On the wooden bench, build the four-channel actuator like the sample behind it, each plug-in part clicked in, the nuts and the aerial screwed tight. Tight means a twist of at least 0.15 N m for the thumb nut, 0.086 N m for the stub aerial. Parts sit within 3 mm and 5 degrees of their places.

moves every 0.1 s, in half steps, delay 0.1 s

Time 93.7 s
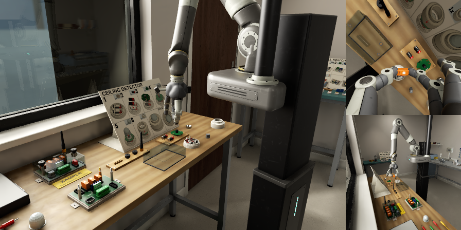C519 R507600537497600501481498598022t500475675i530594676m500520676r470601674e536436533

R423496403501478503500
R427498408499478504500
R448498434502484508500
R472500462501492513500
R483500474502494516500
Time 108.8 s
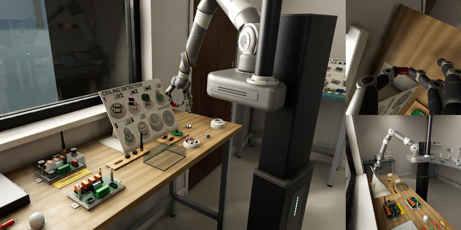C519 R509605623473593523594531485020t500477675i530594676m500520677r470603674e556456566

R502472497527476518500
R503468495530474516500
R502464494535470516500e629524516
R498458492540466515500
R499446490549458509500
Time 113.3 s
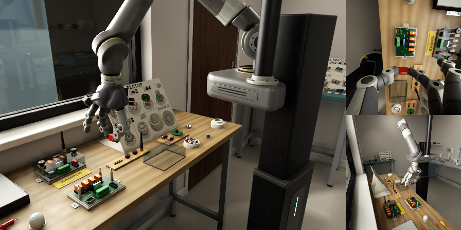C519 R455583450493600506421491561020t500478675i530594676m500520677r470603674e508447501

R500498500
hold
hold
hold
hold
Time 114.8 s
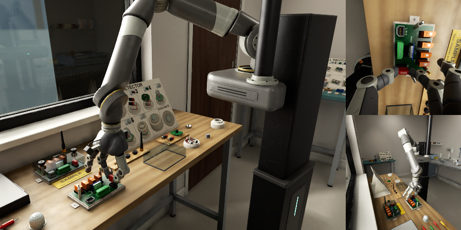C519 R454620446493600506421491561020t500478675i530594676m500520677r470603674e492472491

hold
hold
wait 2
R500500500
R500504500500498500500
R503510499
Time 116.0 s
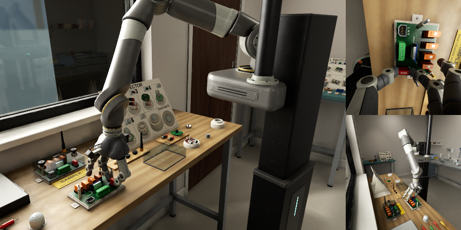C519 R454623446493600506421491560019t500478675i530594676m500520677r470603674e491474489

R499520502
R501522503
R499522502
R499522502
R499522502
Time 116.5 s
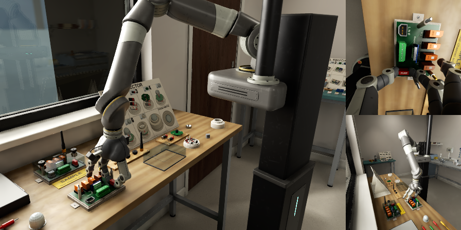C519 R455625445493600506421491560019t500478674i530594676m500521677r470603674e491476490

R499518502
R499510502
R499504502
R499498502
R499496502
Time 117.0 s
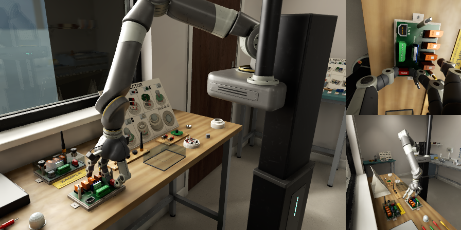C519 R455625446493600506421491560019t500478674i530594676m500520677r470603674e491475490

hold
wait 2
R500498500t500517493m500473488r500503498
R500500500500502500500t500501500m500499500r500501500
Rt500499500m500501500
Rt500498500m500502500
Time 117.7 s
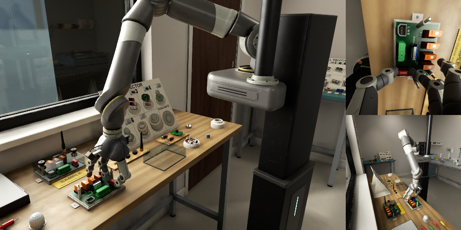C519 R454624446493600506421491561022t500476675i530594676m500521677r470603674e491475490

Rt500497500m500503500
R500500500i500502499m500503500
R500492500t500498500i500504498m500503500r500501499
R502478501500498500500t500501500i500507497m500500499r500504498
R502456501t500501500i500514493m500499500r500513491
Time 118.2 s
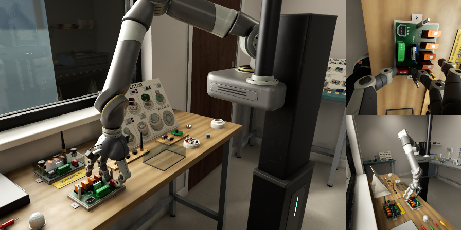C519 R454623446493600506421491561029t500473675i530596675m500525678r470603673e491474490

R501432503t500500501i500516491m500500501r500514490
R501404506i500519488r500511492
R503390509i500516489r500511491e542428535
R503426507i500511491
R502476504i500506495
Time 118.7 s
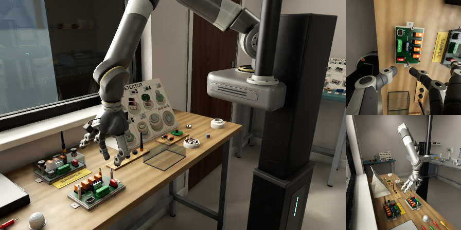C519 R455600447492600506421490560030t500473676i530621660m500525678r470620661e499459495

Rr500503497
Ri500504496
Ri500502498r500501499
hold
Ri500503497
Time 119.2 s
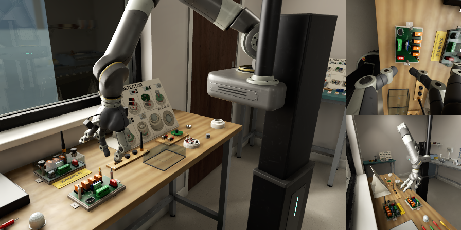C519 R455600447493600506421491560030t500473676i530622659m500525678r470625657e500458496

R502500501
hold
R502500501
hold
hold
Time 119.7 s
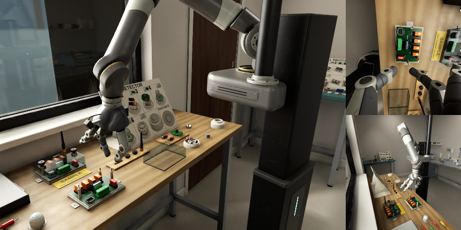C519 R455600447493600506421491560030t500473676i530622659m500525678r470625657e500458497

R507446514
R515394532
R524378550
R533390563e583424553
R538408576e590430556
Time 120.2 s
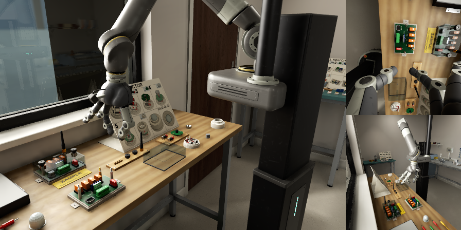C519 R459579455492600506421490560030t500473676i530622659m500525678r470625657e511445502

R548424590e596436550
R557438601
R561452606
R561468606e598450508
R564480606e593452480
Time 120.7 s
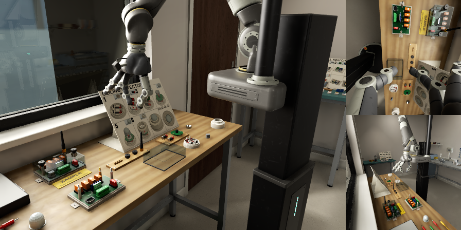C519 R473561481492600505421490560030t500473676i530622659m500525678r470625657e538427514

R568488603e587460471
R571492603e577470467
R572496604e569476469
R576500602
R583506599501498498500
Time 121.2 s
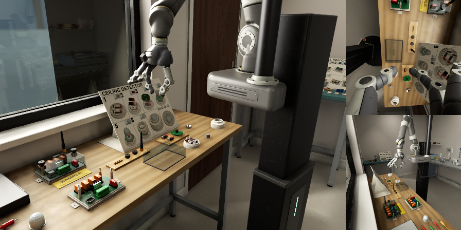C519 R491559510492600505421491560030t500473676i530622659m500525678r470625657e561417507

R585510596501494498500
R580512585499480497500
R572514572501464496500
R569516566501452496500
R571520562498440492500
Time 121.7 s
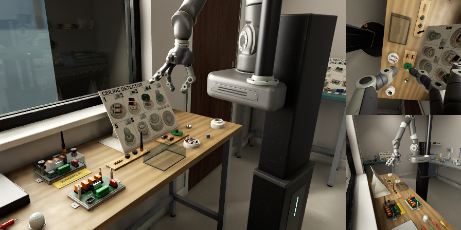C519 R511562531493600504413492548030t500473676i530622659m500525678r470625657e571415504

R574526562498432492500
R573532561499426490500
R570538554501422491500e524518572
R565544546503418495500e529524572
R560550540504416498500
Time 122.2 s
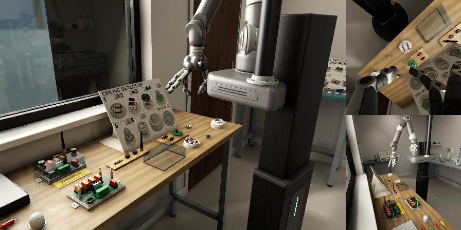C519 R533571549499600499403499477030t500473676i530622659m500525678r470625657e577418519

R553556536503414499500
R548562532502414504500
R543570526501418513500
R537570520502424523500
R529560514503438528500
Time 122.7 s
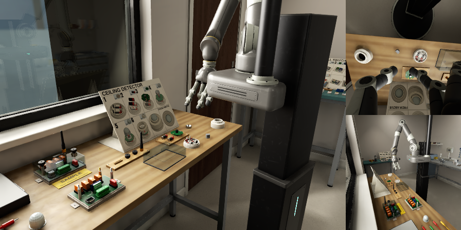C519 R546589558493600497448494415030t500473676i530622659m500525678r470625657e587428541

R521552509503450528500
R516550508503456528500
R513550506503464528500e604580538
R511550505504468527500e595584530
R509550504503468524500
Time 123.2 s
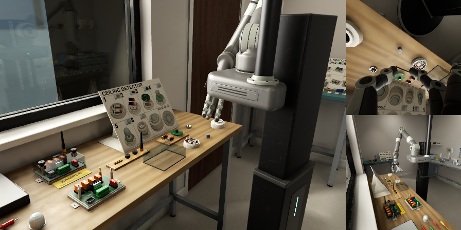C519 R551604560468594490493488401030t500473676i530622659m500525678r470625657e614448557

R508554503506470521500
R508564503509472516500
R502558501509478508500
R498536499
R500514500
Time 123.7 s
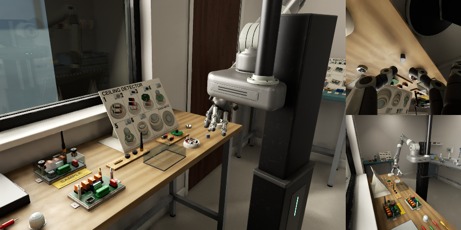C519 R552619560458590486520494402030t500473676i530622659m500525678r470625657e634473562

R503504499
hold
R499500502500500500500
hold
hold
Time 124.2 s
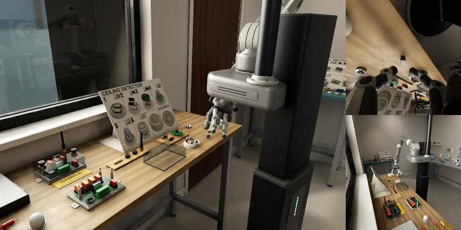C519 R552620560458590486519494402030t500473676i530622659m500525678r470625657e633474564

R500514500t500501500i500503498m500499500
R497528501t500506498i500501499m500491497r500498502
R497532501t500503500i500502498m500497500r500501500
R500528500t500507498i500498501m500489497r500497502
R502522501t500499501i500501499m500502501r500500499
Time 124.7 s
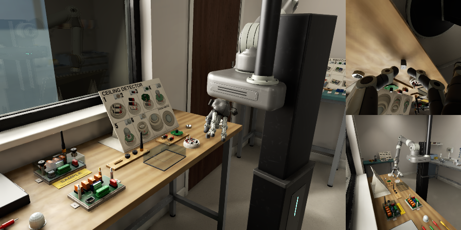C519 R552626560458590486519494402021t500476675i530624658m500521677r470625657e629477567

R500514500t500503501m500498501
R498508499t500503501m500499502
R500504500t500504500
Rt500505500m500495500
R501502498t500505500m500494500
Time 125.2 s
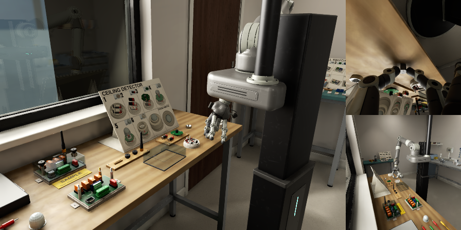C519 R552628561458590487519494402014t500480676i530624657m500517678r470619662e626478570

Rt500501500m500498499
Rt500512495i500497503m500480491r500504497
Rt500524488i500493506m500462478r500500499
Rt500534481i500493506m500451467r500496503
Ri500492506m500453468r500492506
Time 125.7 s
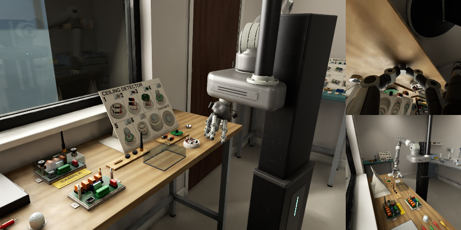C519 R552629561458590487519494402008t500482675i530621661m500514678r470620661e625478570

Rt500529485i500492506m500458473r500492506
Rt500523489i500492506m500464480r500492506
Rt500518493i500492505m500472486r500492505
Rt500515494i500492505m500476489r500492505
Ri500492505r500492505
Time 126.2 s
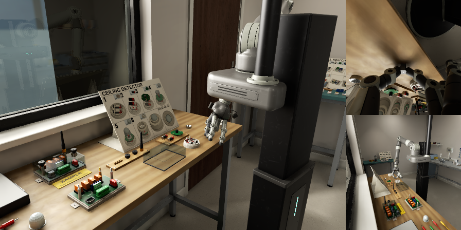C519 R552629560458590486519494402008t500483675i530609669m500514678r470608670e625478570

R500494500i500492505r500492505
R500482500i500493504
R494468494501498498500
R482456483503494495500r500499500
R472450477504494491500
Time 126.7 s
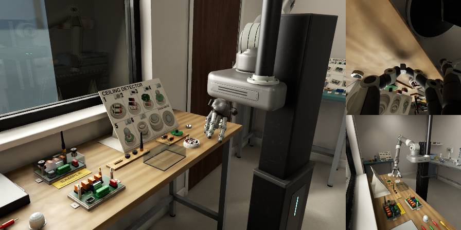C519 R552625560458590487520494402009t500482675i530600675m500514678r470599675e626475569

R471450476504494491500t500517493i500498500m500473487
R474466478504494491500t500521490m500468483r500498500
R478482478503496492500t500524489i500498501m500464480r500497501
R476488482503496492500t500527486i500498501m500460475r500497501
R476488482504496491500t500530484m500456471r500498501
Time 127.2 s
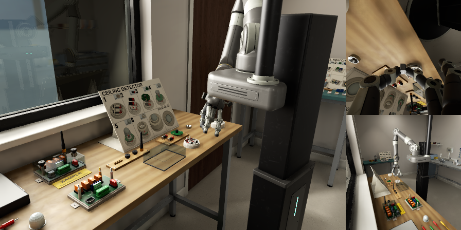C519 R544614553467594488525496403008t500483675i530597675m500514678r470597675e591454568

R478486483504496491500t500525488i500496502m500462478r500496502
R476486482504496491500t500519491i500494502m500469484r500492503
R477486480504496491500t500515494i500495502m500476489r500495502
R474488478504496491500i500498500r500499500
R469490474503494488500i500502499r500503499
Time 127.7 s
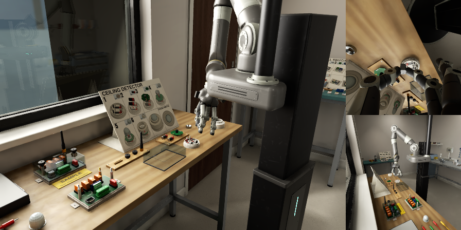C519 R538610548476597491528498404008t500482675i530591678m500514678r470590678e567446561

R463490473504492486500
R460488471507494486500
R460488471507494486500
R456490468506492487500i500502499r500501499
R452492463506490487500
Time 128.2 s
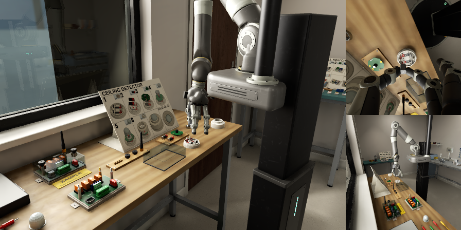C519 R528607541488599495534499406009t500482675i530593677m500514678r470593677e543441546

R446492459506490487500
R440490453506490487500
R427490439506488492500
R414492428506484499500
R410492415503482502500
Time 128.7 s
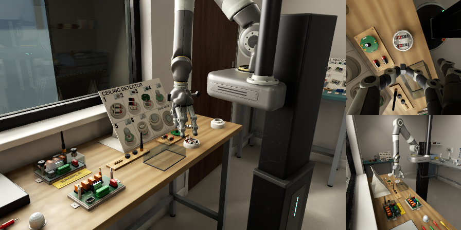C519 R511605527498600500544501410009t500482675i530594676m500514678r470594676e526438525

R410494411502480504500
R416496410500480507500
R421496409499482509500
R431498413496482517500
R442500421493484524500
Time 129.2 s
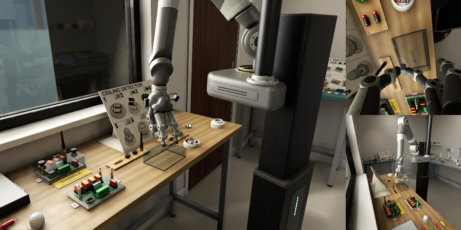C519 R487604502492600500559505419009t500482675i530594676m500514678r470594676e517439504

R454500426487486530500t500519492m500471485r500501500e491506467
R457500428483484529500t500522489m500466481
R451500422477482523500t500525487m500462477
R445502410472480513500t500528485m500458473
R441504401469478503500t500531483m500454469
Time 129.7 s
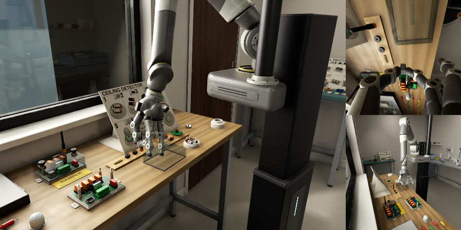C519 R473604479472594483569508428008t500483675i530594676m500514678r470595676e513441498

R441504398472478498500t500532482m500452467
R441504398479480498500
R439508394487484498500
R437514393
R436518394497496501500
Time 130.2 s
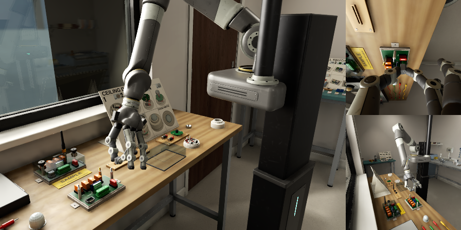C519 R457606450478590462580494441007t500483675i530594676m500514678r470595676e504456514

R435526399
R434538408
R452548439
R475550469
R491536492
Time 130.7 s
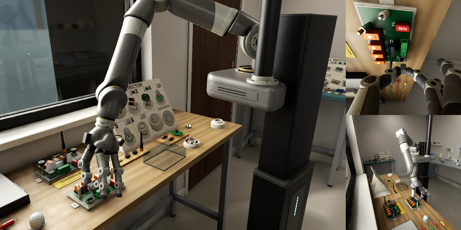C519 R442615427479590461581494442007t500483675i530594676m500514678r470595676e493471497

R499522502
R501510503t500530484m500454469r500499501
Rt500525488i500497502m500460476r500496502
Rt500520491i500493503m500467482r500492503
R502500501t500515494m500474488r500495502
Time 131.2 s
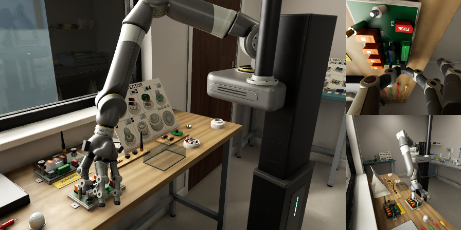C519 R441621426479590461581494442008t500483675i530594676m500514678r470594677e491476495

Rt500514494i500498501m500476488r500499500
Rt500515494i500503499r500503499
hold
R500506500498500499500i500504498r500503499
R500512500498498496500
R499512502
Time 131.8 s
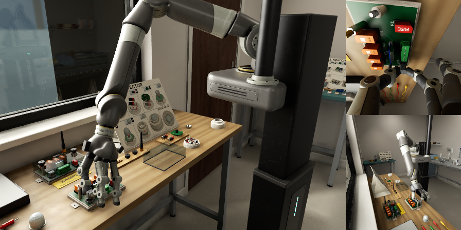C519 R441621426479590461581494442009t500482675i530592678m500514678r470592678e490477495

R499512502r500502499
R501512498
R503516499t500519492i500501500m500471485
R502520501t500522490m500466482
R502524501t500524488m500461478
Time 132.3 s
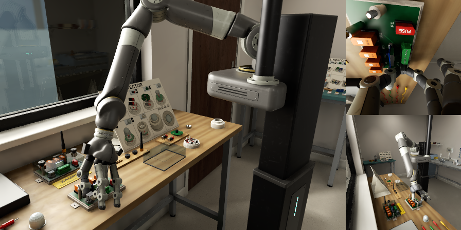C519 R441623426480589460582493443008t500483675i530594676m500514677r470594677e489480497

R503528502t500527486m500457474
R503532502t500530484m500453470
Rt500531483m500451468
hold
R505518503
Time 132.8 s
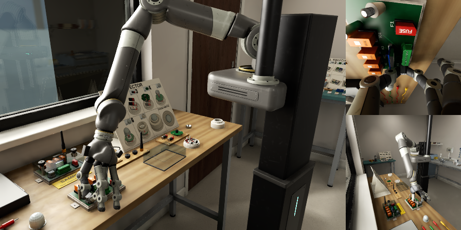C519 R440625425479589460582493442007t500484674i530595676m500515677r470594677e489481496

R505510503
R505504503
R505500503
R505500503500500500500
hold
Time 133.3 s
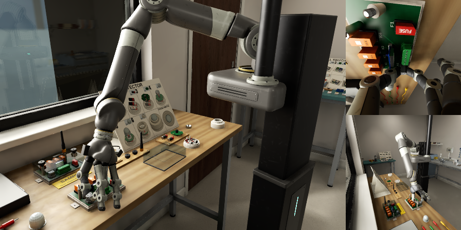C519 R440624426480589460581492442007t500484674i530595676m500515677r470594677e489481497

hold
R502500501497500501500
R502498501495500504500
R503498502490500508500
R503498502486500510500t500527486i500498501m500457473r500498501
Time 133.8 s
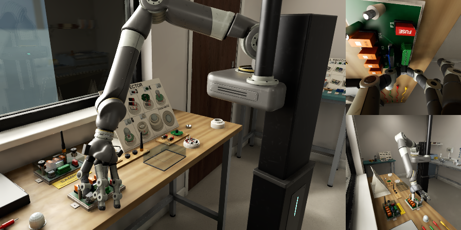C519 R440624426479589459581492443007t500484674i530595676m500515677r470594677e489481498

R501500503490500508500t500522490i500495502m500463480r500496502
R498502499t500517493i500495502m500470485r500494502
R497504498t500514495i500497501m500475489r500497501
R498504499i500501499r500501499
R501508503t500518492i500503499m500470485r500504498
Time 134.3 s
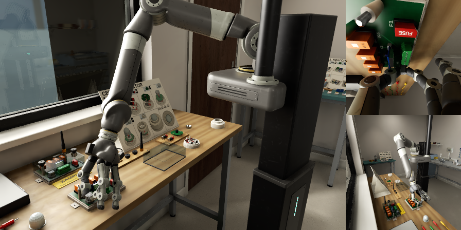C519 R440624425474584452582493443008t500483675i530590678m500515678r470589678e489482502

R501510503t500522490m500465481r500504498
Rt500525488i500503499m500461477r500503499
R502508504t500527486m500457473
Rt500530484m500453469
Rt500531483m500451467
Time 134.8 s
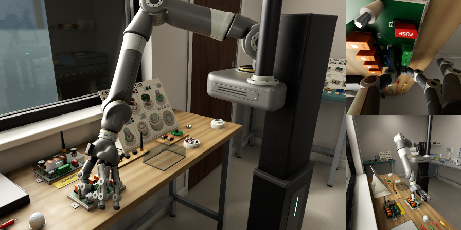C519 R440624425474584452582493443008t500484675i530594677m500515678r470594676e489483502

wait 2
R502504504500500500500
R502502501497500501500
R502504504493500503500
R502504504490500508500e499516523
R504506505490500508500
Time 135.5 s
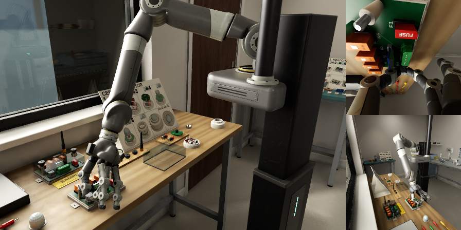C519 R440624426474583451582493443007t500484674i530594677m500515678r470594676e489484504

R504506505490502508500e499520526
hold
R502506501499500502500
hold
hold
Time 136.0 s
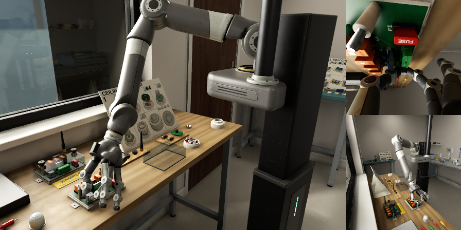C519 R441624426468577445582493444007t500484674i530594677m500515678r470594676e489486509

hold
R501504503501500498500
R502504504502500497500
hold
hold
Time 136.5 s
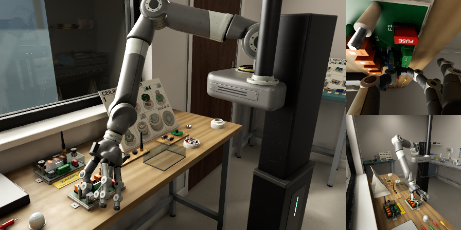C519 R441624426469578445582493444007t500484674i530594677m500515678r470594676e489486509

R502506504
hold
R504508505
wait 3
R502504501
R500502500t500524488m500461477
Rt500508497m500485495
R502500501500502500500t500499500m500501500
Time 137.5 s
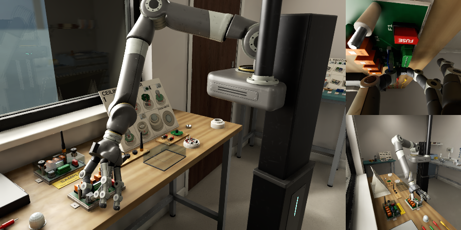C519 R441624426469578445582493444008t500484674i530594677m500515678r470594676e489486509

Rt500498500m500502500
R500502500t500497500m500503500
Rt500497500m500502500
Rt500497500m500502500
Ri500504498m500503500r500504498
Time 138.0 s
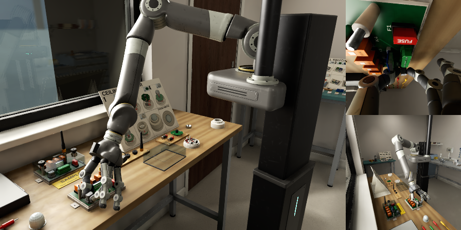C519 R441624426469578446582493443015t500480675i530594677m500519678r470594676e489486508

Ri500516491r500516492
Rt500498501i500520488r500520489
Rr500519488
Rt500498501i500514490r500514490
Ri500510493r500511491
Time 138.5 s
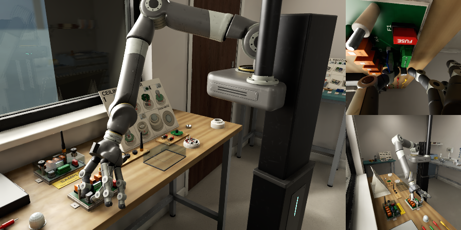C519 R441624426469578446582493443020t500478676i530613666m500521678r470615665e489486508

R500500500501500498500i500508494
R500498500505498496500i500505496
R498494499512498493500r500502498
R498490499517498489500
R499486497520500485500i500501499
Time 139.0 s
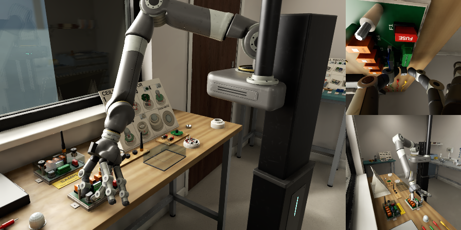C519 R441624426471581449582493443021t500477676i530623658m500521678r470623658e489484505

R498486499520500485500t500499500
R498488499515500488500
R501492498509500494500
hold
hold
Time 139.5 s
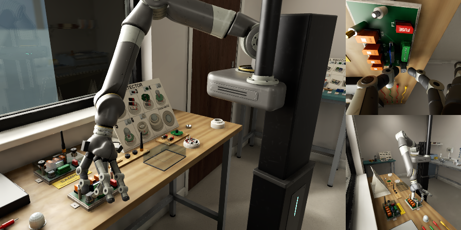C519 R441621426481590461581492442021t500477676i530624658m500521678r470624657e490477497

Ri500501500
Rr500501500
hold
R500498500m500501500
R501490503501500498500
R502480504505500496500t500499500
R502476501512500489500
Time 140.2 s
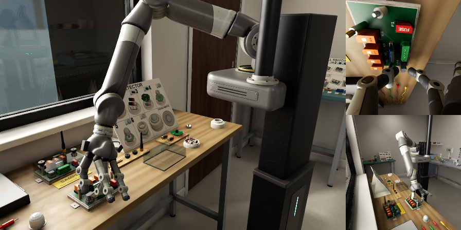C519 R441620426481590462581492442022t500476676i530625657m500522678r470625657e490477497

R501476498521500483500
R498480499529500478500
R497484498533500476500
R498488496529500478500
R499492494524500482500
